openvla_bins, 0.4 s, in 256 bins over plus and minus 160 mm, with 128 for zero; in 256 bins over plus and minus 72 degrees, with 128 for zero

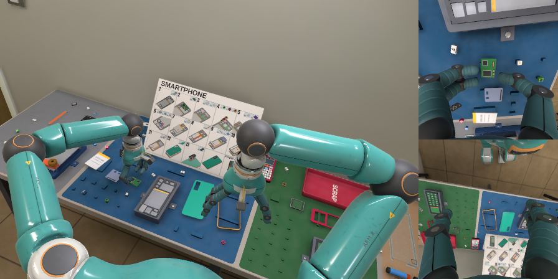R 64 174 736, -10 75 65, -99 -16 5, 126, tips 0 -75 146, 12 74 147, -12 74 147. L -266 133 1112, -11 76 64, -48 52 -70, 30, tips 0 24 130, 12 -23 131, -12 -23 131. Base. Camera 881, 9 -76 -65

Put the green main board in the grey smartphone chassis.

128 128 128 128 128 128 255 128 128 128 128 128 128 128 128 128 125 143 142 128 128 128 59 128 128 128 128 128 128 128 128 128 128 128 128
